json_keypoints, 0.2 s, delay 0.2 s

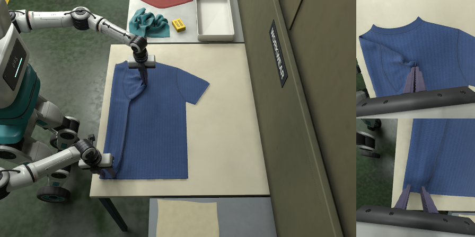R 487 -330 19, 14 1 -99, 99 1 14, 34. L 623 179 42, 2 0 -100, 100 1 2, 2. Base. Camera 794 -829 1310, 0 52 -85, 100 0 0
{"right": {"points": [469.9, -330.1, 138.1, 460.2, -329.7, 15.4, 513.9, -329.3, 23.2]}, "left": {"points": [620.8, 178.1, 161.7, 634.0, 178.8, 41.9, 611.6, 178.6, 41.5]}, "base": [0.0, 0.0, 0.000]}

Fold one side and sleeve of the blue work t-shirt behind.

{"right": {"points": [476.5, -330.8, 136.8, 460.4, -330.4, 13.9, 522.0, -330.1, 21.5]}, "left": {"points": [625.0, 178.0, 167.6, 638.0, 178.5, 47.9, 618.0, 178.3, 47.4]}}
